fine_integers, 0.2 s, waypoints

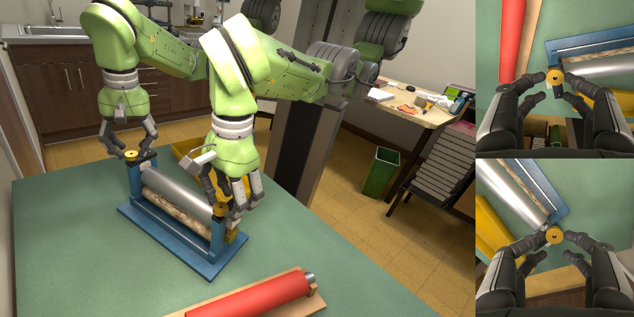R 676 -137 1021, -4 -6 -100, 78 -62 0, 28, tips 19 -22 147, 18 22 146, -18 22 147, -18 -22 146. L 667 130 1020, -7 1 -100, -19 -98 0, 27, tips 18 21 146, 18 -22 146, -18 -23 146, -18 22 147. Base. Camera 955 312 1336, -72 -43 -54, -57 81 11
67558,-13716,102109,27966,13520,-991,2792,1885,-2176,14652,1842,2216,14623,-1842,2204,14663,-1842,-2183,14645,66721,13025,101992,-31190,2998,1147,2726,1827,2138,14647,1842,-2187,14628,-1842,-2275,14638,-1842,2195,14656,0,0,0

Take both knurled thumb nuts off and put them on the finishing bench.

67855,-13854,102071,26660,15850,-952,2160,1885,-1700,14652,1842,2074,14626,-1842,1716,14662,-1842,-1733,14641,66676,12722,102006,-31429,562,1110,2314,1827,2031,14658,1842,-2062,14635,-1842,-1884,14638,-1842,1707,14655,-44,1,3
